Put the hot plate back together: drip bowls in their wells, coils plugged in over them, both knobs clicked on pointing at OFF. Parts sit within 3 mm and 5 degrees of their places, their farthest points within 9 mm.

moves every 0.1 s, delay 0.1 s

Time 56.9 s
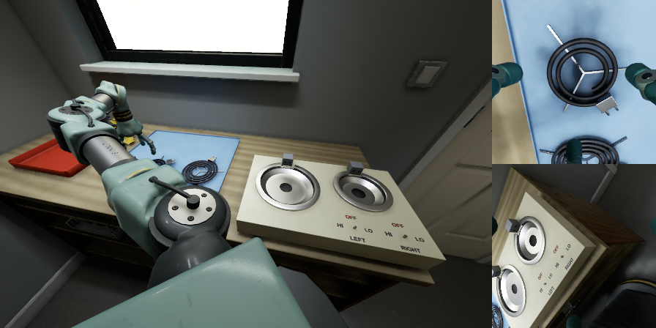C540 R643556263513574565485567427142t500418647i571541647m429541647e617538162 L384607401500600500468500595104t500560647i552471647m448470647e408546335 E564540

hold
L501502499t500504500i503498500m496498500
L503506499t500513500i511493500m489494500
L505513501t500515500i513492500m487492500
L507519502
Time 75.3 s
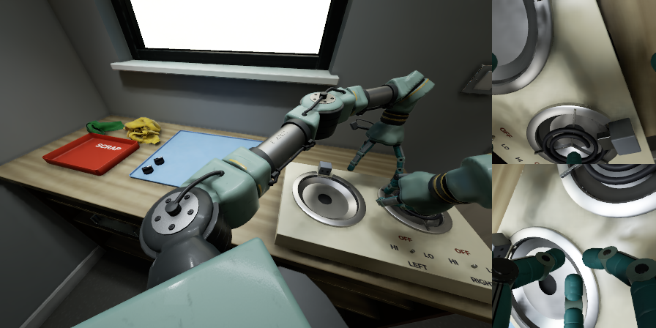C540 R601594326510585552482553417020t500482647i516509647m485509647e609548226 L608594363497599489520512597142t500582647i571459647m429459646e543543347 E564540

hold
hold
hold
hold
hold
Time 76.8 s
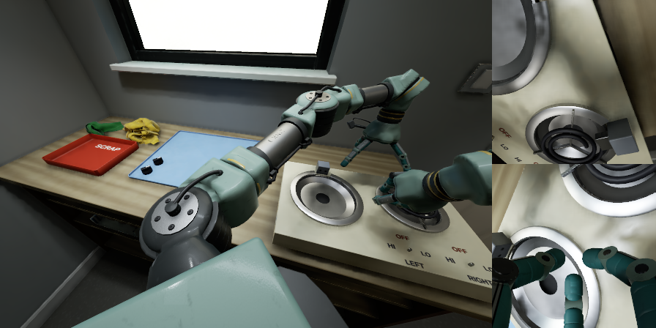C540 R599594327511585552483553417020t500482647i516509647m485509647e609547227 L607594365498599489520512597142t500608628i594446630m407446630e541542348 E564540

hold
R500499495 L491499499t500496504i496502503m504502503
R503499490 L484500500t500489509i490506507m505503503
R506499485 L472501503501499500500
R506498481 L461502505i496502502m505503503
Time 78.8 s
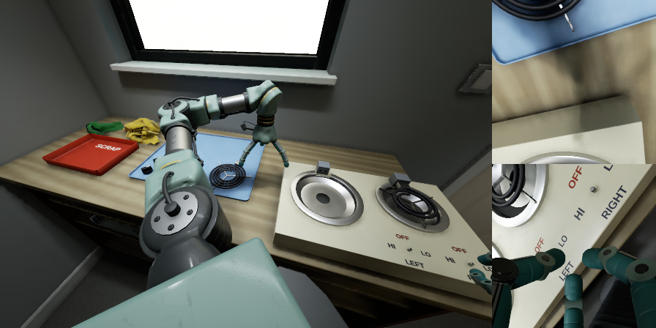C540 R622594279514584552478554418020t500482647i516509647m485509647e620549179 L515603383501600497502503600142t500598637i584451637m415451637e449555367 E564540

R509499478499501500500 L431506512502496500500
R507499483 L432506512502497500500e455508472
R504499487 L434505512502497501500e460508472
R502499491 L441505511
L451504508501498501500
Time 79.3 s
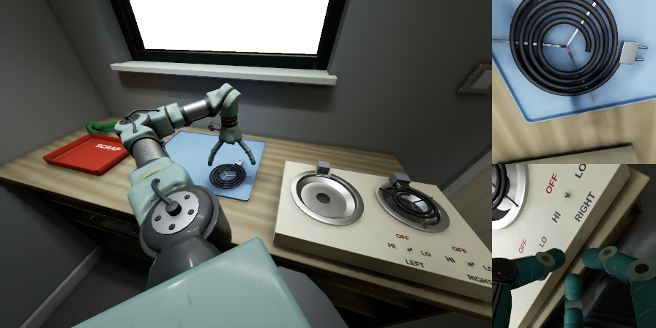C540 R626594271514585551478553418020t500482647i516509647m485509647e620550171 L483607389501600500496500600142t500598637i584451637m415451637e426559354 E564540

R500499498 L464502506
L476501504
L488499501
hold
hold
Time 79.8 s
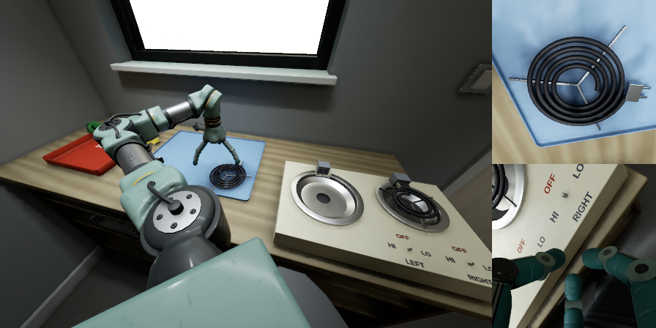C540 R626594270514585551478553418020t500482647i516509647m485509647e620550170 L470608392500600500495500600142t500598637i584451637m415451637e417559346 E564540

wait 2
L499499499
R499499499 L500499500
R499499500
L501498500
R499499499
hold
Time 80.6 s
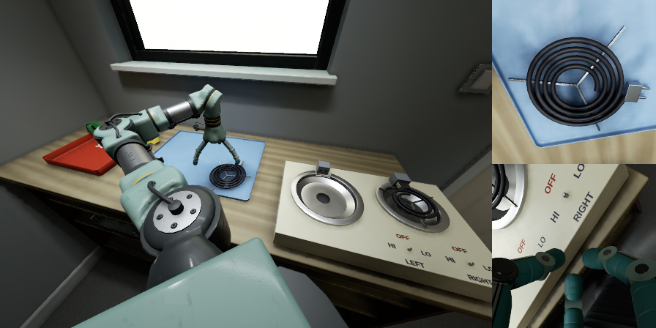C540 R626594271514585551478553418020t500482647i516509647m485509647e620550170 L471608392500600500495500600142t500598637i584451637m415451637e417559346 E564540

hold
L502502497
L505507496
L511516493
L515525492e505512504
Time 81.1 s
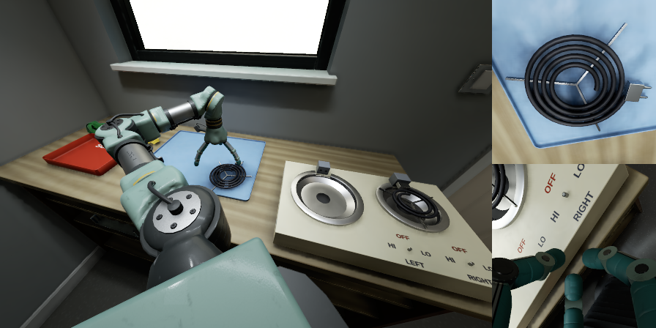C540 R625594271514585551478553418020t500482647i516509647m485509647e620550170 L472610392500600500495500600142t500598637i584451637m415451637e418559347 E564540

L518534490500499499500e508515506
L518539491e508513506
L513538492e507510505
L507532494500500500500e506509504
L503522497
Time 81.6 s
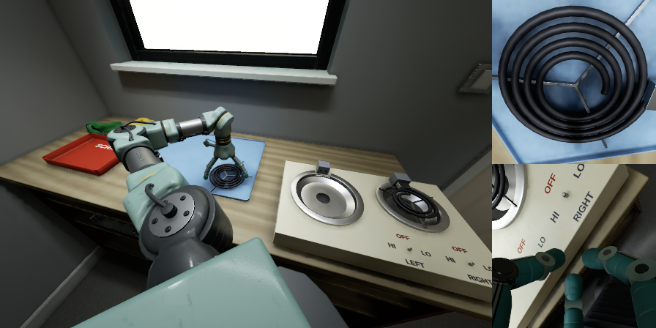C540 R625594271514585551478553418020t500482647i516509647m485509647e620550170 L479627389500600500494500600142t500598637i584451636m415451637e420565349 E564540

L500514498
L499507499
hold
hold
hold
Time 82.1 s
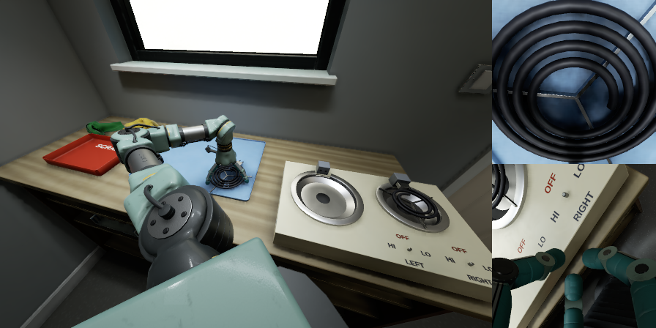C540 R625594271514585551478553418020t500482647i516509647m485509647e620550170 L480632388500600500494500600142t500598637i584451636m415451637e421567349 E564540

L500498498t500494504i497502503m505503504
L500499498i496503503
Lt500494504i496503504m505503504
Lt500495503i496503504m505503504
Li496502503m504503503
Lt500497502i494503504m505503503
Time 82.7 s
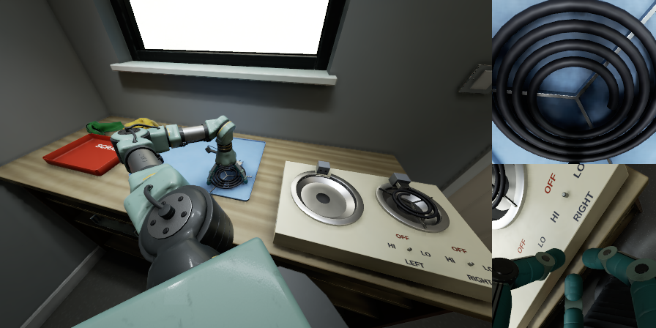C540 R625594271514585551478553418020t500482647i516509647m485509647e620550170 L480633388500600500494500600142t500590642i580454641m421455642e421567349 E564540

Lt500498502i494503504m505503503
Lt500500501i499500500
Lt500498501i495503503
Lt500491503i486508506m512506505
Lt500484505i477513508m521512507
Lt500483505i476514508m523513507
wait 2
L499496499
L499491499
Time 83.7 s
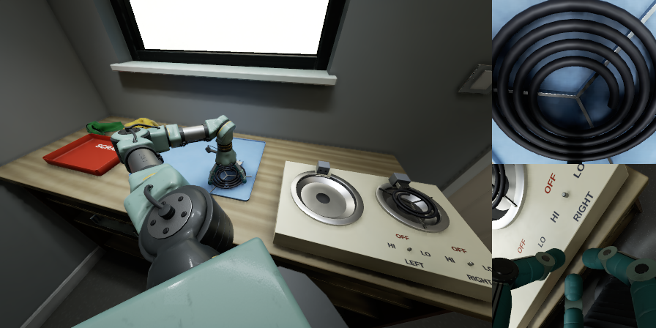C540 R625594271514585551478553418020t500482647i516509647m485509647e620550170 L480632388500600500494500600142t500587643i576456643m426458644e421567349 E564540

L500483498
L500474498
L501464497500500500500
L502458497500499500500
L506454495500498500500e506492506
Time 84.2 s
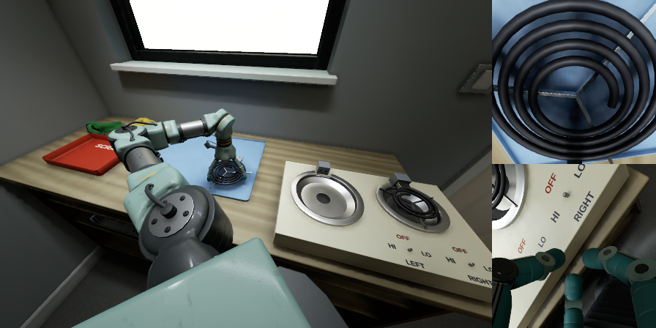C540 R625594271514585551478553418020t500482647i516509647m485509647e620550170 L480625388500600500494500600142t500587643i576456643m426458644e420564349 E564540

L510453492500497500500
L517454489500497500500
L522458486500497500500i478515507
L528464482500497500500
L533470480500497500500
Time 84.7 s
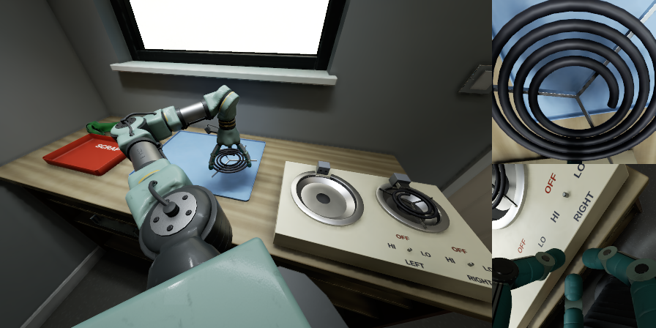C540 R626595271514585551478553418020t500482647i516509647m485509647e620550170 L486605385500600500490500599142t500587643i576457643m426458644e424560352 E564540

L536476478500496500500
L539481477500496500500
L540486476500495500500
L541490476500495500500
L540494475500495500500t500483506m521511507
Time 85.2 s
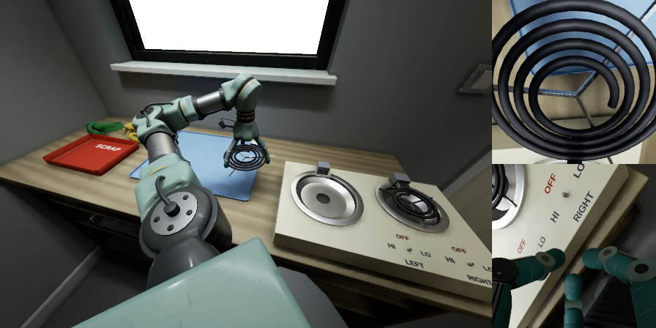C540 R625595271514585551478553418020t500482647i516509647m485509647e620550170 L503596376500600500484500599142t500588643i576457643m426458644e436556361 E564540

L541496475500496499500
L541497475500496499500
L541497475500496499500
L541497475500495500500
L541497475501496500500e545492511
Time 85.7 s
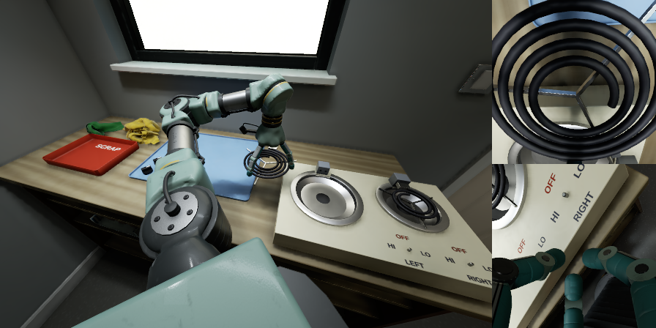C540 R625595271514585551478553418020t500482647i516509647m485509647e619550170 L522595365500600500476500597142t500588643i576457643m426458644e453553368 E564540

L541497475500496500500e546492509
L541497475500496499500m520512506e548492506
L541498475500496499500e549494504
L541499476501496500500
L541500476500497500500
